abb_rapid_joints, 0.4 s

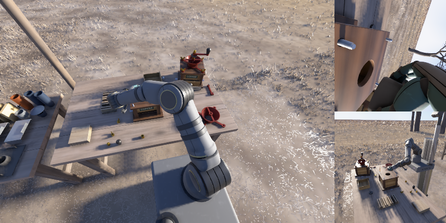R joints -13 47 37 87 -98 77 53, 558 178 980, 21 -80 -57, 97 25 0, 52, tips 13 8 105, 18 72 105, 4 72 105. Torso joints 564. Base. Head -11 54. Camera 12 145 1526, 57 -12 -81, -20 -98 0
MoveAbsJ [-12.6,47.2,37.4,87.0,-98.1,77.2,53.3], vmax, fine, tool0;
g_MoveTo 51.6;
Set_thumb [13.4,7.7,104.7];
Set_index [17.8,71.7,105.3];
Set_middle [3.7,72.2,105.0];
Set_torso [563.7];
Set_base [0.0,0.0,0.0];
Set_head [-11.5,54.3];

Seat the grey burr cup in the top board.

MoveAbsJ [-21.7,59.2,32.3,74.9,-105.4,80.3,50.1], vmax, fine, tool0;
g_MoveTo 36.8;
Set_thumb [14.1,45.8,94.7];
Set_index [17.0,44.9,100.3];
Set_middle [3.7,57.7,102.1];
Set_base [0.0,-0.1,0.0];
Set_head [-11.5,54.2];
